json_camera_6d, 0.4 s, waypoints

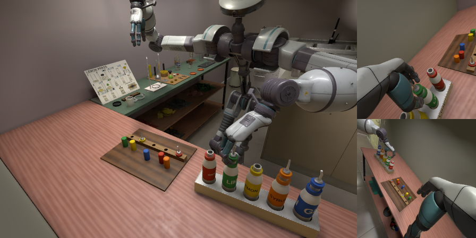R -222 -459 1080, 4 85 52, -11 52 -85, 119, tips 21 -14 152, 30 130 154, 6 130 155. L 197 126 649, 1 85 52, 88 -26 40, 46, tips 22 -26 153, 34 -91 154, 9 -92 154. Base. Camera 677, -4 -85 -52
{"right": {"position": [-0.222, -0.459, 1.080], "rotation": [0.993, 0.024, -0.115, -0.111, 0.521, -0.846], "gripper": 0.119, "thumb": [0.021, -0.014, 0.152], "index": [0.030, 0.130, 0.154], "middle": [0.006, 0.130, 0.155]}, "left": {"position": [0.197, 0.126, 0.649], "rotation": [-0.475, -0.455, 0.753, 0.880, -0.258, 0.399], "gripper": 0.046, "thumb": [0.022, -0.026, 0.153], "index": [0.034, -0.091, 0.154], "middle": [0.009, -0.092, 0.154]}, "base": [0.000, 0.000, 0.000]}

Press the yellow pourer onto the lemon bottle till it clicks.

{"right": {"position": [-0.221, -0.459, 1.080], "rotation": [0.992, 0.021, -0.121, -0.114, 0.525, -0.844], "gripper": 0.119, "thumb": [0.021, -0.014, 0.152], "index": [0.030, 0.130, 0.154], "middle": [0.006, 0.130, 0.155]}, "left": {"position": [0.196, 0.105, 0.636], "rotation": [-0.475, -0.460, 0.750, 0.880, -0.254, 0.401], "gripper": 0.044, "thumb": [0.022, -0.026, 0.153], "index": [0.034, -0.090, 0.154], "middle": [0.009, -0.091, 0.154]}, "base": [-0.001, 0.000, 0.000]}
